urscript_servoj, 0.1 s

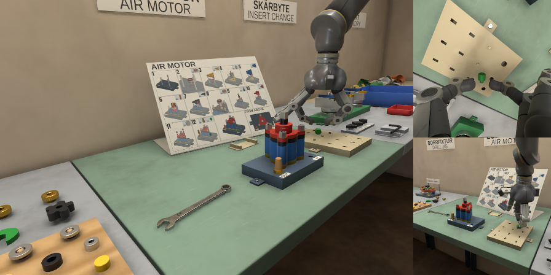R joints 62 65 37 97 -68 42 -36, 535 -296 50, 5 3 -100, 85 53 6, 26, tips 0 -25 158, 30 123 159, 0 24 160, -30 122 159. Torso joints 938. Base. Camera 160 424 250, 76 -58 -28, -62 -78 -7
servoj([1.0752, 1.1374, 0.6439, 1.6980, -1.1842, 0.7372, -0.6340])
rq_move(212)
set_thumb([0.000, -0.025, 0.158])
set_index([0.030, 0.123, 0.159])
set_middle([0.000, 0.024, 0.160])
set_ring([-0.030, 0.122, 0.159])
set_torso([0.938])
set_base([0.000, 0.000, 0.0000])

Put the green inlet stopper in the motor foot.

servoj([1.0722, 1.1419, 0.6406, 1.6945, -1.1846, 0.7342, -0.6303])
rq_move(211)
set_thumb([0.000, -0.026, 0.158])
set_index([0.030, 0.126, 0.156])
set_ring([-0.030, 0.125, 0.156])
set_base([0.000, 0.000, 0.0003])
